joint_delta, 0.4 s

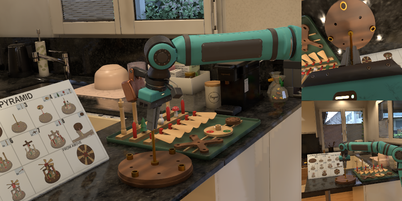R joints -30 5 84 -8 82 43, 667 319 1062, 21 -4 -98, 20 98 0, 8. Camera 111 1480 1469, 42 -87 -25, -91 -41 -8

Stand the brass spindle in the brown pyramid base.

R498502499496504501520
